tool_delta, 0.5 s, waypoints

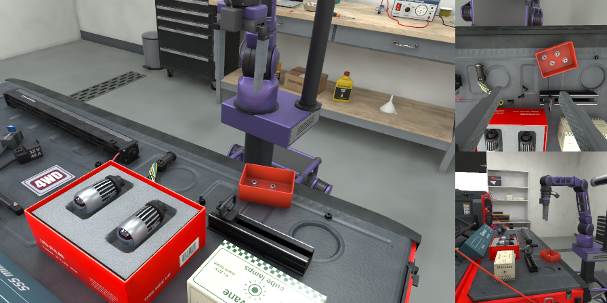R 29 246 624, 0 100 0, 79 0 -61, 80. Camera 1376, 2 55 83, 100 -3 0

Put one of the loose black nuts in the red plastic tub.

R488476510500500497484
